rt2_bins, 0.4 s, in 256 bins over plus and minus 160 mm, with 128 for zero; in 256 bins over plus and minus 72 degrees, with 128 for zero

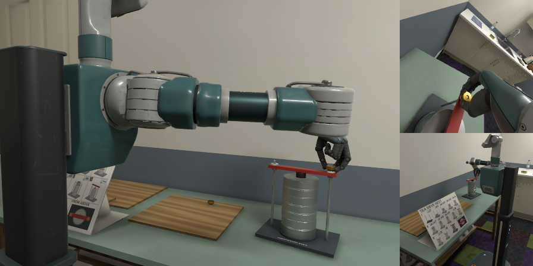R 531 -453 246, 1 1 -100, -2 -100 -1, 13, tips 14 32 123, 24 55 123, 4 65 126, -10 41 57, -21 41 52. Base. Camera -369 -552 416, 84 53 -10, 53 -85 2

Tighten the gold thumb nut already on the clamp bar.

0 127 128 127 129 128 124 255 124 111 138 129 133 131 128 139 134 128 128 128 128 129 127 128 128 128
